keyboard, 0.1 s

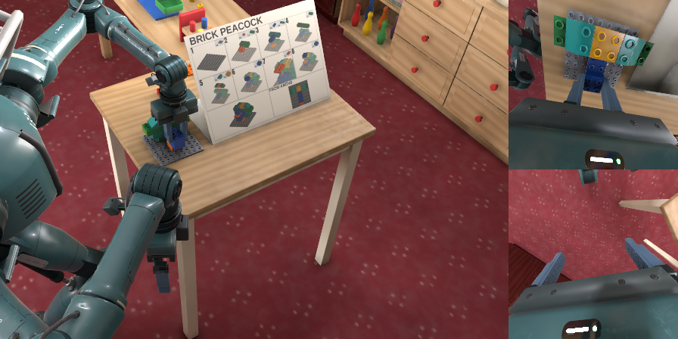R -115 864 563, 0 100 0, -6 0 100, 110. L -149 1013 1048, 1 100 0, 84 -1 54, 31. Base. Camera 1077, 4 74 68, 100 -6 0

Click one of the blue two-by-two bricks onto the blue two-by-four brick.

L> r2 s1 x30
